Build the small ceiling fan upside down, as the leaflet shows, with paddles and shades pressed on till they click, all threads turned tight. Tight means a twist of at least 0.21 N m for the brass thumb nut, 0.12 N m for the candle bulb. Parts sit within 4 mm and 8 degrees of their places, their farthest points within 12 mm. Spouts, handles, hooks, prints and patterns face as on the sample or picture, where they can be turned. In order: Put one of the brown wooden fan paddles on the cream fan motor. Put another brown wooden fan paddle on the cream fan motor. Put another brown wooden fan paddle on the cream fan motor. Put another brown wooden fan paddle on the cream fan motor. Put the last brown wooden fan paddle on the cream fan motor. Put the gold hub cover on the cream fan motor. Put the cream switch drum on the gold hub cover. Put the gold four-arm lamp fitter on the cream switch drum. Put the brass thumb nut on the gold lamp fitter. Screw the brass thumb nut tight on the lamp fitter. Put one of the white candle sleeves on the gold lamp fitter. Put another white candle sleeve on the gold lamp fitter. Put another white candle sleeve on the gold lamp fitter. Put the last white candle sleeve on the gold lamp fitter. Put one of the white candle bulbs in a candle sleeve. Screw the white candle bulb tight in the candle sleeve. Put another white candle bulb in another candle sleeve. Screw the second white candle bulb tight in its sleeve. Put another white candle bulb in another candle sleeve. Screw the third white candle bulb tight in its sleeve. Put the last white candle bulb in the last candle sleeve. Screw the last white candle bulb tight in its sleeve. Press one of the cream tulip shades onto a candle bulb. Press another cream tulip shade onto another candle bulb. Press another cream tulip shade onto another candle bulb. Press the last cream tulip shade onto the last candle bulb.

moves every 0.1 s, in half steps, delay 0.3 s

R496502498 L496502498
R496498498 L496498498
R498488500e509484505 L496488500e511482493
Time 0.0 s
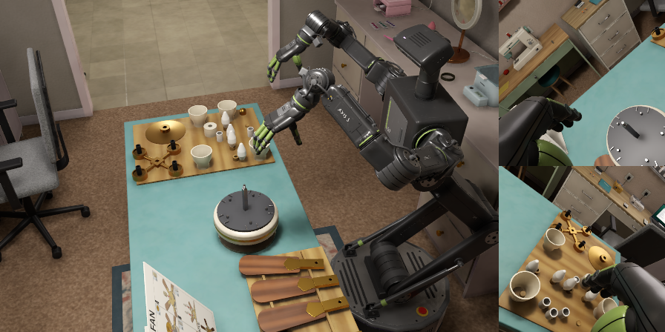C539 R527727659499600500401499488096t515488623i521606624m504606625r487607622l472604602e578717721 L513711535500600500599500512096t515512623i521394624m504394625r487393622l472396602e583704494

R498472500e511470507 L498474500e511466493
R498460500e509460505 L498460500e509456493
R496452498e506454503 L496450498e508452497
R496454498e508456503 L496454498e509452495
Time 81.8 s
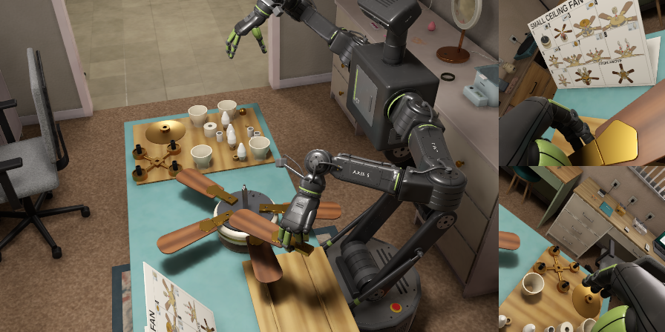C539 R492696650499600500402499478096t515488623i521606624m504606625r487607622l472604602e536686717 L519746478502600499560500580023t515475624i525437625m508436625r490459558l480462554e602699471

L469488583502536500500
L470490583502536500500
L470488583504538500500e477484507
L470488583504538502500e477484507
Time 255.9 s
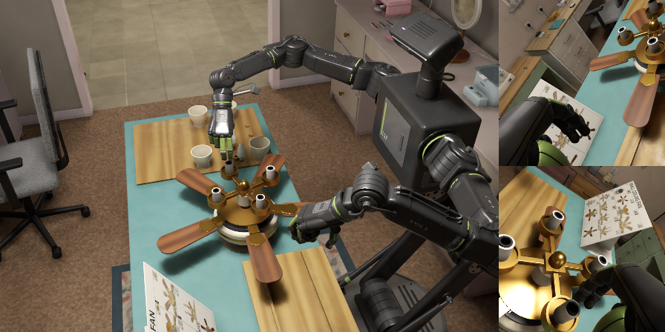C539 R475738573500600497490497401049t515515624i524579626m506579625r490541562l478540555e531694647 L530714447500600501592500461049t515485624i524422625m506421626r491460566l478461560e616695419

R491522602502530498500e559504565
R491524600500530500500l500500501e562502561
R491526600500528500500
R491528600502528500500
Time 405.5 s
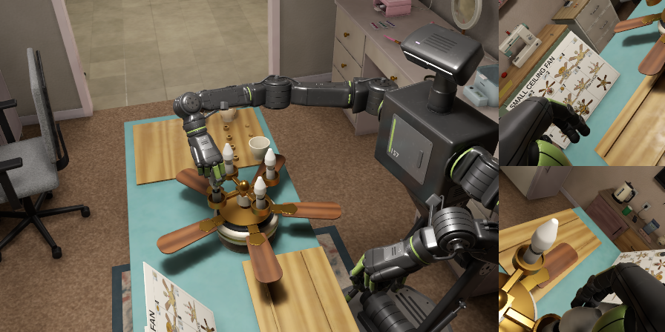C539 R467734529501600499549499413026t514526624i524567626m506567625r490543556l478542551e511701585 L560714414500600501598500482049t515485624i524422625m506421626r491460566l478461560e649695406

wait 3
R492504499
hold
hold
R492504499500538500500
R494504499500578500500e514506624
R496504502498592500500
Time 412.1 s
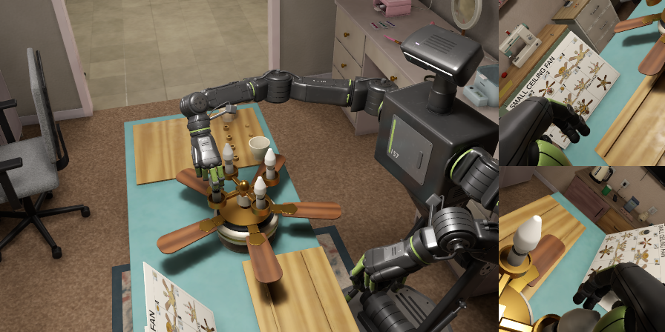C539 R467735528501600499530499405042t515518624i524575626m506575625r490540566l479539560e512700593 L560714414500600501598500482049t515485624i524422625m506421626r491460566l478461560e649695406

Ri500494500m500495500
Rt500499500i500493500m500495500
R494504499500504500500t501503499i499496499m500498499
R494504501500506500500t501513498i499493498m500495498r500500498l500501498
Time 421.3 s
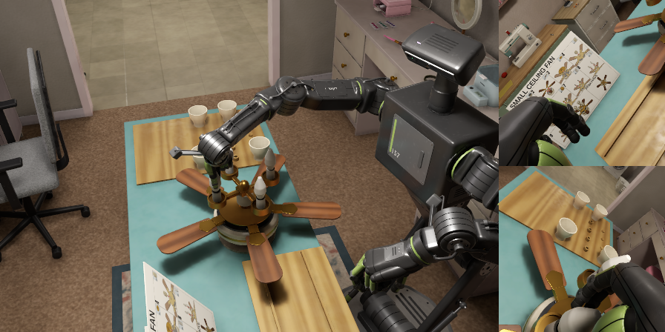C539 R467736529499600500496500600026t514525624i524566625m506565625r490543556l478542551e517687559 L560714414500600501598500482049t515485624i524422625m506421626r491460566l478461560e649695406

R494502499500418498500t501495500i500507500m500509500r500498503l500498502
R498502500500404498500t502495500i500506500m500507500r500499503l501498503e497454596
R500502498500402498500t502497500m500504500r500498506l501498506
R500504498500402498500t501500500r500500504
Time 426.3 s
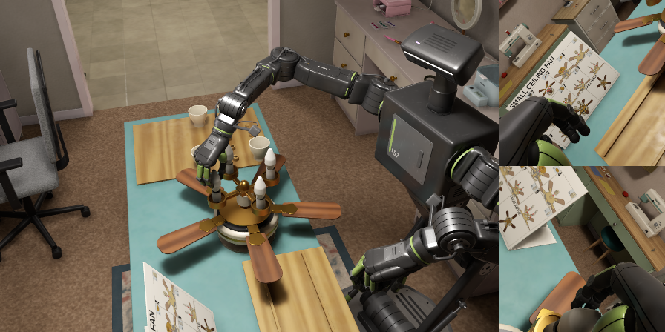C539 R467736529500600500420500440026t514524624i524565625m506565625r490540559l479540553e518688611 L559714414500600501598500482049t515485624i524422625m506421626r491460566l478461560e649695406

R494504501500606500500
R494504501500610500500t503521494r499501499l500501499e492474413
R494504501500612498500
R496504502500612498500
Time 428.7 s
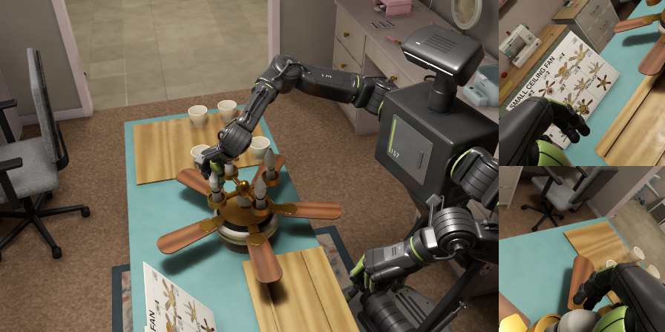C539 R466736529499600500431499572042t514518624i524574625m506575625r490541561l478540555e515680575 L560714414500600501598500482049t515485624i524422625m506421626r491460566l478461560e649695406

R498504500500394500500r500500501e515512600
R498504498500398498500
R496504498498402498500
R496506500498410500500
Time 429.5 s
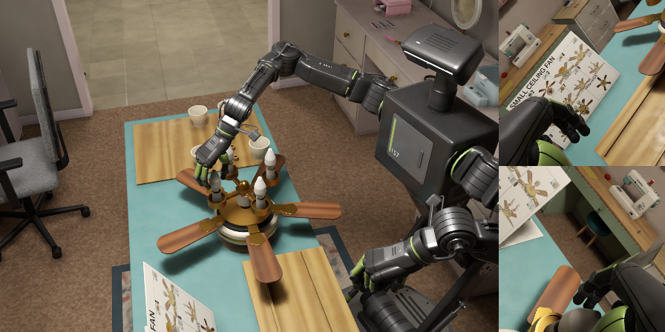C539 R467736528499600500424499435041t515519624i524574625m506575625r490540566l479539560e518686610 L560714414500600501598500482049t515485624i524422625m506421626r491460566l478461560e649695406

R496506502500412500500e483566476
R496506504500404500500
R496504502500422500500
R496502498498460500500
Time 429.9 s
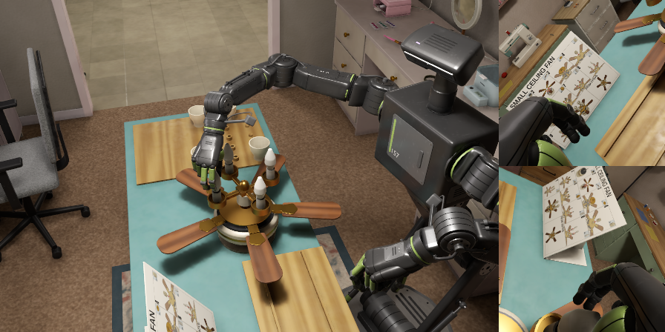C539 R467736528500600500483500401041t515519624i524574625m506575625r490540566l479539560e515699607 L560713414500600501598500482049t515485624i524422625m506421626r491460566l478461560e649695406

R496502500500490500500
hold
hold
R492504501500504500500t500505500i500495500m500495500
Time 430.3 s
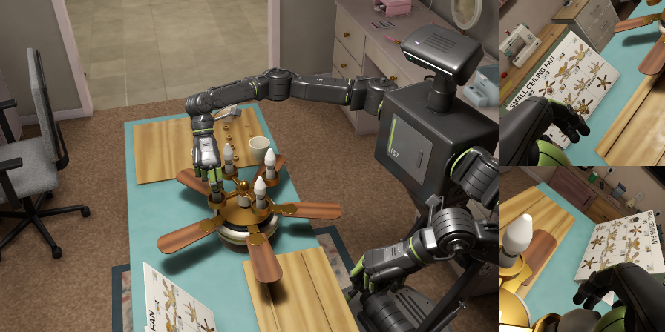C539 R467736528500600499519499402041t515519624i524574625m506575625r490540566l479539560e512702599 L559714414500600501598500482049t515485624i524422625m506421626r491460566l478461560e649695406

R492504501502508500500
Rt500505500i500495500m500495500
R494504501500504500500t500504500i500495500m500495500
Rt500499500i500495500m500495500
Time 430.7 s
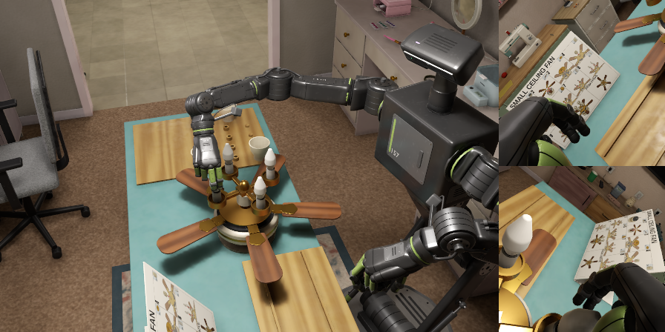C539 R467736529500600500516500401034t515522624i524571625m506571625r490540566l479539560e512701599 L559714414500600501598500482049t515485624i524422625m506421626r491460566l478461560e649695406

R494504499500502500500i500495500m500495500
R494504499500504500500t501505499i499498499m500498499
R494504501500506500500t501515497i499496499m500496498r500500498l500500498
R494504503500514500500t502523495i499493498m500493497r500500497
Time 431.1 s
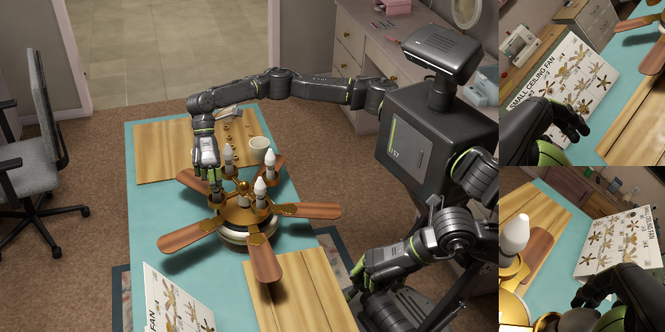C539 R467736529500600500514500401029t515522624i524567626m506567626r490540566l479539560e512701600 L560714414500600501598500482049t515485624i524422625m506421626r491460566l478461560e649695406

R494502501500528500500t502523493i499491497m500491496r500500497l501500497
R494504499500554500500t502522494i498488497m500489496r500500497
R494504501500578500500r500500497l501500498e523476567
R494504501500588500500r500500497l500500498
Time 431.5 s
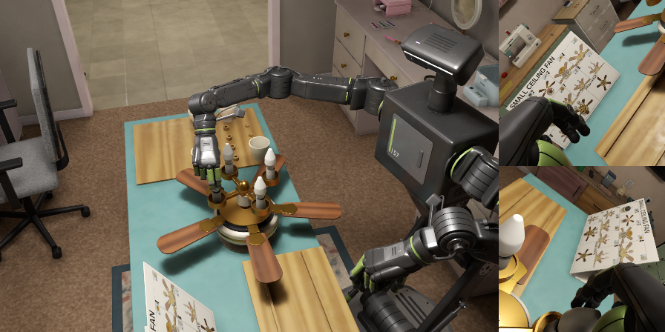C539 R467736529499600500506500400026t515525624i524567625m506566625r490540564l479540558e513701601 L559714414500600501598500482049t515485624i524422625m506421626r491460566l478461560e649695406

R494504501498588500500r500500497l500500498
R494504501498588500500
R494504501498588498500t503522493r500501497l500501498
R492504501500588498500
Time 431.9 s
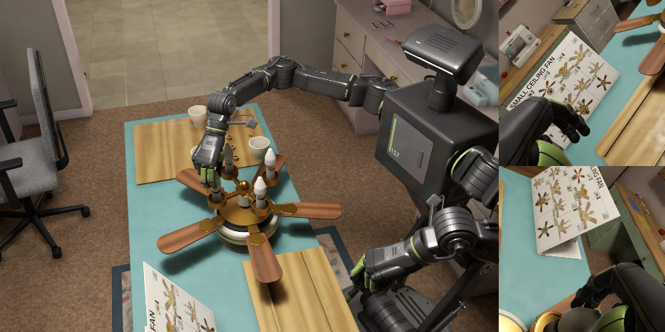C539 R467736529499600501451500413026t515525624i524566626m507566625r490540560l479540555e516698611 L560713414500600501598500482049t515485624i524422625m506421626r491460566l478461560e649695406

R494504501500594500500
R494504501500602500500r499501499l500501498
R494504501500604500500
R494504501500606500500e489476420
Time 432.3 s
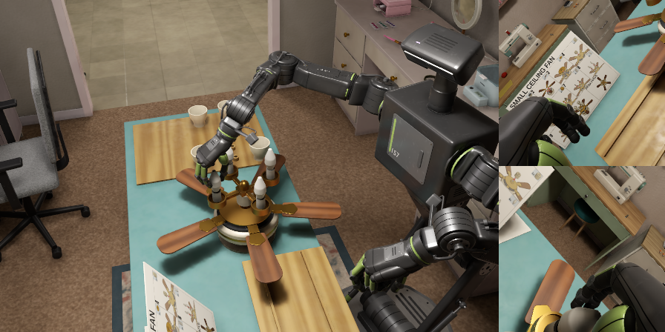C539 R467736529500600500405500470026t515525624i524566626m507566625r490541557l479541553e516692607 L560714414500600501598500482049t515485624i524422625m506421626r491460566l478461560e649695406

R494504501500606500500r500502499
R494504501500606498500e496484409
R494506501500606498500e507472406
R496506502502606498500e519458404
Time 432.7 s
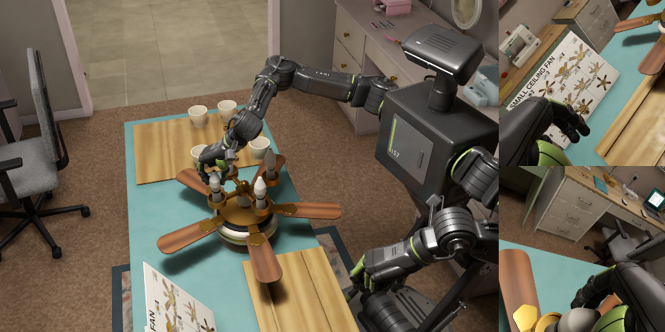C539 R467736529499600499411500545026t514525624i524565626m507565625r490542556l478541551e513689590 L560714414500600501598500482049t515485624i524422625m506421626r491460566l478461560e649695406

R496504502502604498500e523468402
R494504501500600500500e520496412
R494504499498566500500
R492504499500526500500
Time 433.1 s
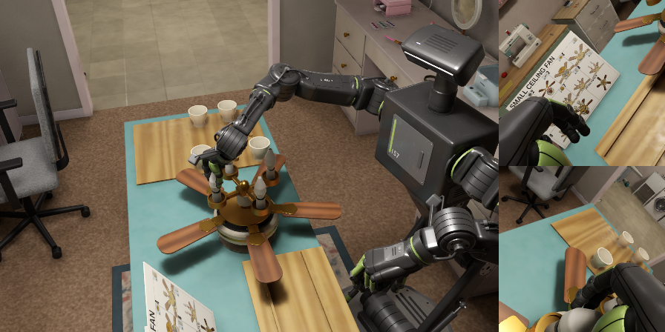C539 R467737529499600500460500592026t514524624i524565625m507565625r490543556l478541551e514685573 L560714414500600501598500482049t515485624i524422625m506421626r491460566l478461560e649695406

hold
hold
R492504499498496498500t504520495i499492497m499492497
R492504501498490498500t502508499i500497499m500497499
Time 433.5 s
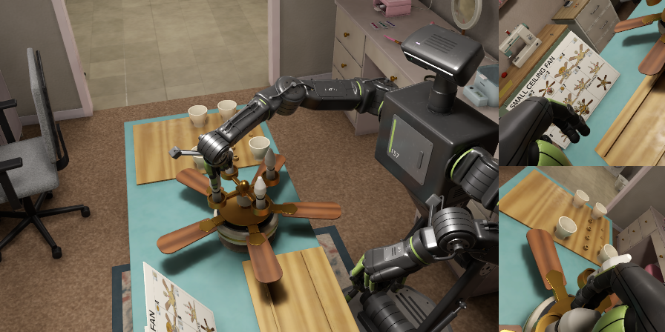C539 R467737529499600500499500600026t514524624i524565625m507565625r490543556l478541551e517687558 L559713414500600501598500482049t515485624i524422625m506421626r491460566l478461560e649695406

R492504501500486500500t500499500i500501500m500501500
R494502499500476500500t499498500i500503500m501503500
R492504499500444500500t499496499i500505500m500505500
R492504499500410500500t500494500i500509500m500509500r500498504l500500502e496446592
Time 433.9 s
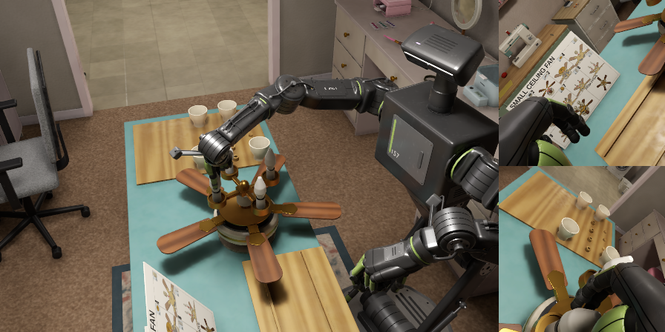C539 R467737529499600499494501600027t515523625i524565625m506565625r490543556l478541551e517687559 L560714414500600501598500482049t515485624i524422625m506421626r491460566l478461560e649695406

R496502500500394498500i500507500m500507500r500499503l500499503e500448607
R498502500500394498500t501499500m500504500r500498507l501498506
R498504498498392498500r500499505
R496504498498392500500r500500504l500500503e510490612
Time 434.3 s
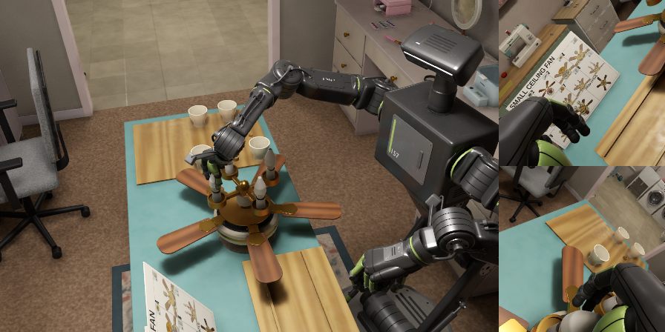C539 R466737530500600500439500579042t514517624i524574625m507574625r490542559l478541553e516679575 L559713414500600501598500482049t515485624i524422625m506421626r491460566l478461560e649695406

R496504498500392500500t500501500r500500502l500500502
R498504498500394498500r500500502l500500502e515512598
R498506500500398498500
R496504500498404500500r500499501
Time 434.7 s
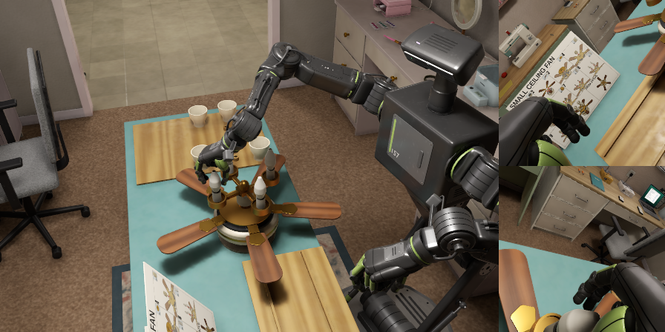C539 R466736529500600500401500510042t515518624i524575625m506575625r490541564l478540558e517678597 L560713414500600501598500482049t515485624i524422625m506421626r491460566l478461560e649695406

R496506500498410500500e510526553
R494504499498416498500r500500501
R494504499500418498500
R496504500500416500500e493554511
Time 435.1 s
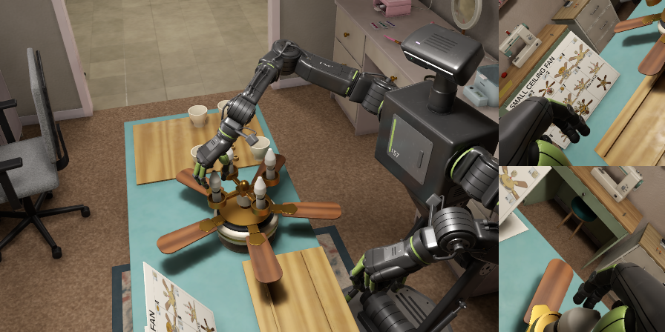C539 R467737529500600500419500441042t515518624i524575625m506575625r490540566l478540559e518685610 L560713414500600501598500482049t515485624i524422625m506421626r491460566l478461560e649695406

R496504502500414500500e487566494
R494506503500412500500
R494506501500406500500
R496504500500404500500
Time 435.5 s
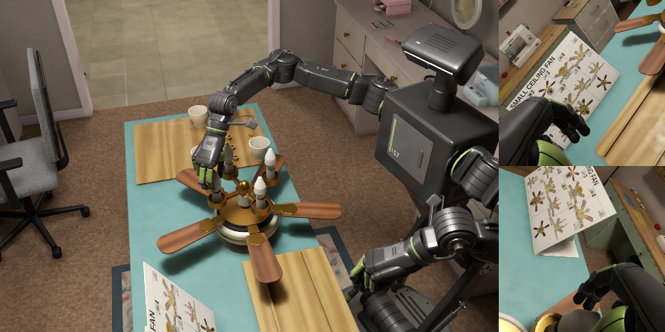C539 R467736529500600500469500405042t515518624i524575625m506575625r490540566l478540559e516696609 L560713414500600501598500482049t515485624i524422625m506421626r491460566l478461560e649695406

R496504500500406500500
R492502501500414502500
R490502501500442502500
R490502499502476500500
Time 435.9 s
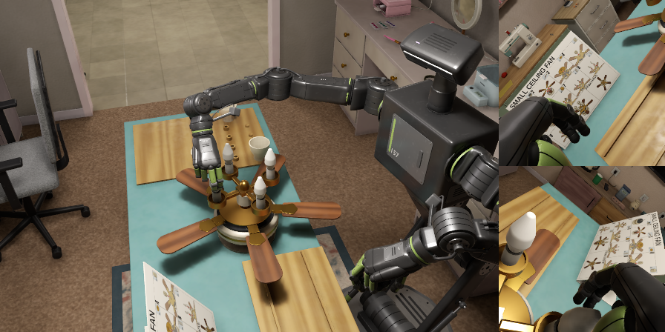C539 R467736529500600500538500407042t515518624i524575625m506575625r490540566l478540559e511701591 L559714414500600501598500482049t515485624i524422625m506421626r491460566l478461560e649695406

hold
hold
R490504501502504500500t500503500i500497500m500497500
R490504501502508500500t500505500i500495500m500495500
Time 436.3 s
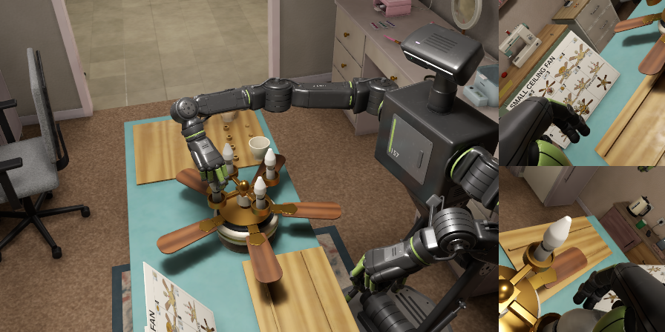C539 R467736528500600499560500420042t515518624i524575625m506575625r490540566l478540559e511700579 L560714414500600501598500482049t515485624i524422625m506421626r491460566l478461560e649695406

R492504501i500495500m500495500
R492504501500504498500t500504500i500495500m500495500
Rt500504500i500495500m500495500
R490504499500502500500i500495500m500495500
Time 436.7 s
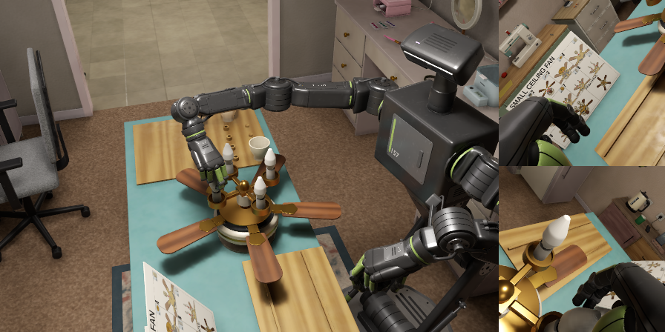C539 R467736529499600501557501418035t515522624i524571625m506571625r490540566l478540559e511700581 L559714414500600501598500482049t515485624i524422625m506421626r491460566l478461560e649695406

R492504499500504500500t500499500i500495500m500501500
R492504501500506500500t501505499i499498499m500498499r500500499
R492504501500514500500t501515496i499495498m499493497r500500497l501500498
R492504501500528500500t502523494i499492497m499490496e503496567
